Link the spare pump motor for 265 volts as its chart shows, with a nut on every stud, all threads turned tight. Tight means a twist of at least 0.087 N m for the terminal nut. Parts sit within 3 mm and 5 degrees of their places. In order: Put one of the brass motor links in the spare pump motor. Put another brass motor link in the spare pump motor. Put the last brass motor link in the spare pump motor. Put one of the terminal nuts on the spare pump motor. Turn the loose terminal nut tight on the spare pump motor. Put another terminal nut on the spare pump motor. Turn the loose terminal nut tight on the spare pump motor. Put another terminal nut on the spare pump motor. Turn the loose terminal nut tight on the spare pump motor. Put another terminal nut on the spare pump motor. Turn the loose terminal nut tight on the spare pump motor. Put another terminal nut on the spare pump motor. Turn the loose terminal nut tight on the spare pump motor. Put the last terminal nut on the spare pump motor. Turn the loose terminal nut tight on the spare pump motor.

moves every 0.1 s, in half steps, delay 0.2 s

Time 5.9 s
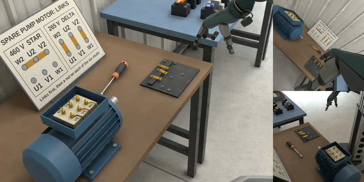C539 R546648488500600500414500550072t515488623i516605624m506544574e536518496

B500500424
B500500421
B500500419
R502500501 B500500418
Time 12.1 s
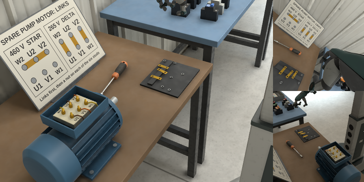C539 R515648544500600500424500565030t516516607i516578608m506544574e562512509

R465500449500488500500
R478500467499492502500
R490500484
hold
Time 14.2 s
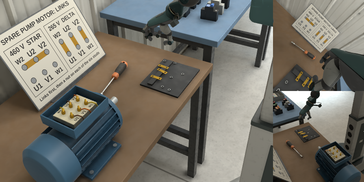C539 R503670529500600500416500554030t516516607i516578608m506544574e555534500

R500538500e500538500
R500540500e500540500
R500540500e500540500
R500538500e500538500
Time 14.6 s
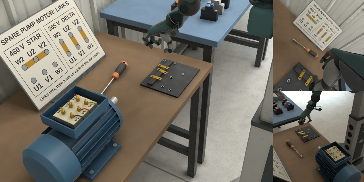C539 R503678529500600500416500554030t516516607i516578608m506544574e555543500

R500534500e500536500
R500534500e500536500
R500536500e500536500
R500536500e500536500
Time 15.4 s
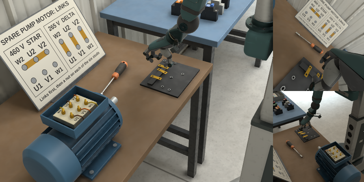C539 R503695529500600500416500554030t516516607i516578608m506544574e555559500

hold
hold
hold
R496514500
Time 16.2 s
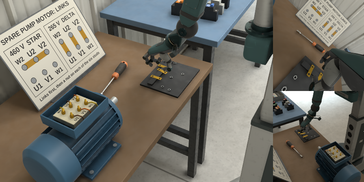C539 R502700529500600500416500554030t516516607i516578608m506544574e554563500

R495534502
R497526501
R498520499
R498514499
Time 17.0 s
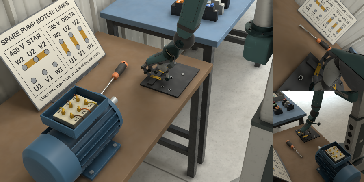C539 R500711529500600500415500553030t516516607i516578608m506544574e551575501

hold
Ri501495500
Rt500501500i500499500
Rt500503500i500498499m500500499
Rt500504499i500497498m500500497
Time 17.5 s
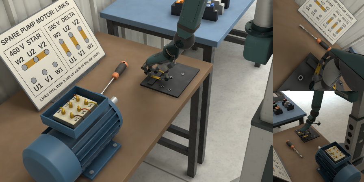C539 R500710529500600500415500553026t516518607i517575608m506544574e551575501

Ri500496499
Rm500500497
Rm500500497
Rm500500497
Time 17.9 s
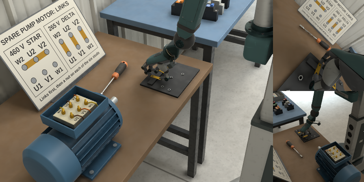C539 R500710529500600500415500553026t516519607i516575607m506544572e551575501

hold
R500500500m500500497
R500492500
R500480500
R500462500m500501498
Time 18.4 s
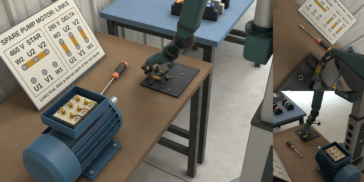C539 R500710529500600500415500553026t516519607i516575608m506544568e551575501

R502446501
R500426504
R500412504
R499402506
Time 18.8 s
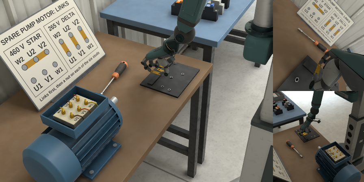C539 R500703529500600500415500553026t516519607i516575608m506545565e553568500

R499400506
R500400509500502500500
R500402509
R500408509
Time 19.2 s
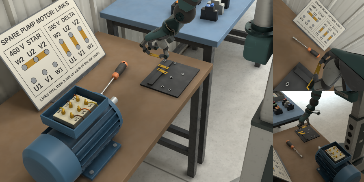C539 R500682530500600500415500553026t516519607i516575608m506545565e559550497

R497416510
R497438514500502500500
R498460517
R498482513498502499500
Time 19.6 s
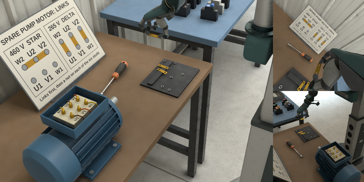C539 R500662533500600501416500554026t516519607i516575608m506545565e567536493

hold
hold
hold
hold
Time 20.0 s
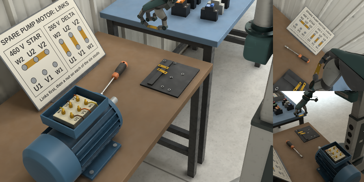C539 R499657535500600500417500556026t516519607i516575608m506545565e569533492

hold
B498500500
B492500500
B484500500
B475500500
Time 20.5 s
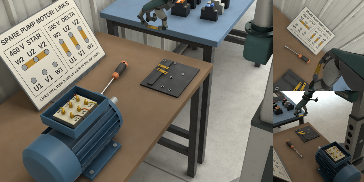C539 R499657535500600500417500556026t516519607i516575608m506545565e569534492

R499498497 B466500500
B459500500
B453500500
B446500500
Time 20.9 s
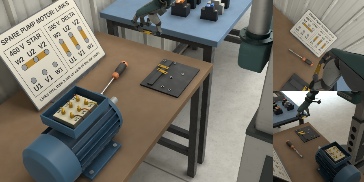C539 R492657524500600500417500556026t516519607i516575608m506545565e563533483

B441500500
B437500500
B433500500
B431500500
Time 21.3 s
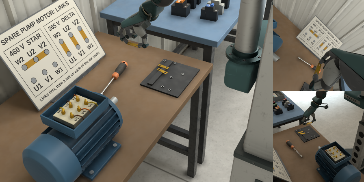C539 R479657504500600500417500556026t516519607i516575608m506545565e551533464

B430500500
B431500500
B431500500
B434500500
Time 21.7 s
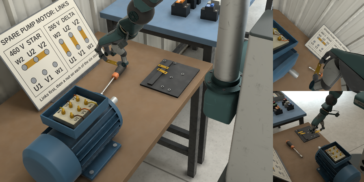C539 R463657478500600500417500556026t516519607i516575608m506545565e535533439

B437500500
B441500500
Rt499503499i501495498m500500499 B446500500
B452500500
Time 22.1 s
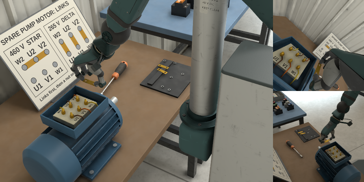C539 R447657454500600500417500556026t516519607i516575608m506545565e519533415

B460500500
B468500500
B475500500
B483500500
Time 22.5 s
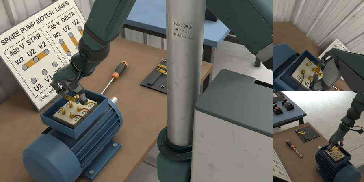C539 R436657438500600500417500556026t516519607i516575608m506545564e507533397

B492500500
hold
hold
hold
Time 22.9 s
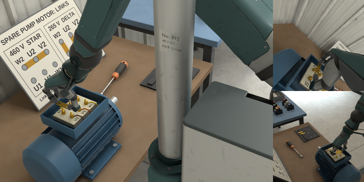C539 R433657432500600500417500556026t516519607i516575608m506545564e503533390

hold
R505508494
R509516491
R506516492
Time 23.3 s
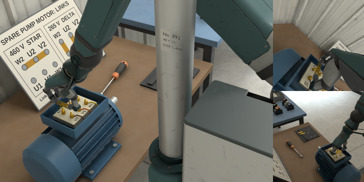C539 R433657433500600500417500556026t516519607i516575608m506545564e503533390

R502514496
R500512500
R500510500
R500510500
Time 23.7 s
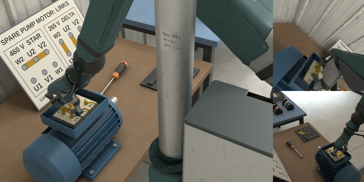C539 R434660431500600500417500555026t516519607i516575608m506545564e502535391

R500510500
R500508500
R500508500
hold
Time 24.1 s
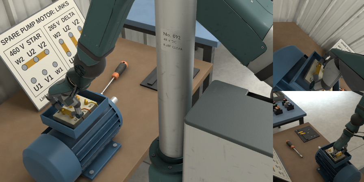C539 R434663431500600500417500555026t516519607i516575608m506545564e501536391

hold
hold
Rt500502500i500498500
Rt500499500i500499500
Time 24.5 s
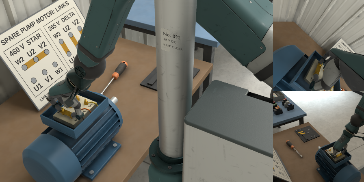C539 R434663432500600500417500555026t516519607i516575608m506545564e500537392

Rt499498500i500502500
Rt499495502i499505502
Rt499494506i499507506m500499502
Rt500495505m500499505
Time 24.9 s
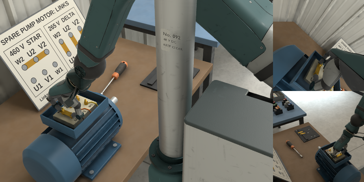C539 R434663431500600500417500555028t515517607i516576608m506545564e500537392

Rm500499507
Rm500500506
R501496498m500500505
R501490498
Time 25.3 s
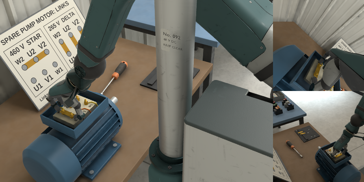C539 R434663431500600500417500555036t515512612i515582614m506543570e500537392

R500480500m500500502
R500468500
R500466500m500500501
R500472500
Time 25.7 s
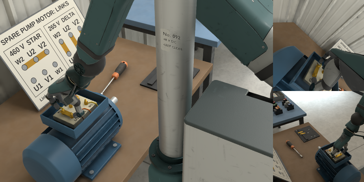C539 R434660431500600500417500555036t515512612i515582614m506543573e501536391

R502480501
hold
hold
hold
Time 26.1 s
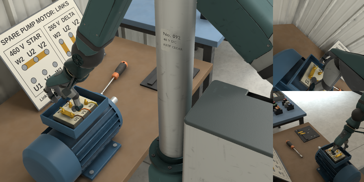C539 R434655432500600500417500555036t515512612i515582614m506543574e504532389

hold
B505500500
B514500500
R502500501 B523500500
B532500500
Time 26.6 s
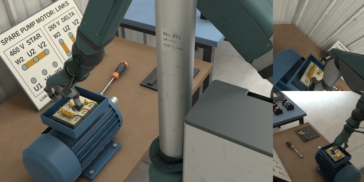C539 R435655432500600500417500555036t515512612i515582614m506543574e504532390

B541500500
B549500500
B555500500
B560500500
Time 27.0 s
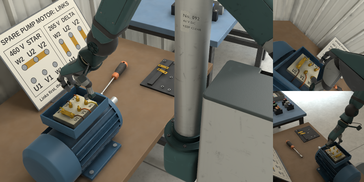C539 R443655445500600500417500555036t515512612i515582614m506543574e512532401

B564500500
B567500499
B568500499
B568500500
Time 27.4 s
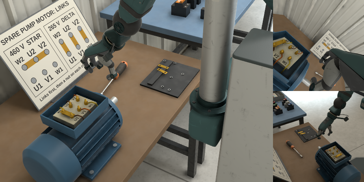C539 R458655468500600500417500555036t515512612i515582614m506543574e526532423

B566500500
B564500500
B560500500
B554500500
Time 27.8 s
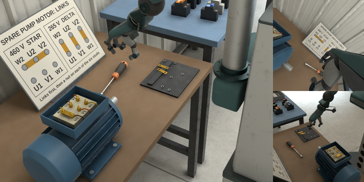C539 R474655493500600500417500556036t515512612i515582614m506543574e542532448

B547500500
B539500500
B531500500
B522500500
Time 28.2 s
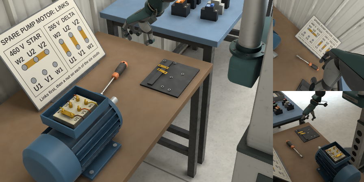C539 R487655512500600500417500556036t515512612i515582614m506543574e555532468

B513500500
hold
hold
hold
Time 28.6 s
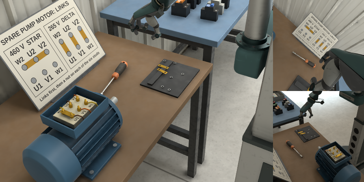C539 R491655519500600500417500556036t515512612i515582614m506543574e561532476

hold
hold
hold
hold
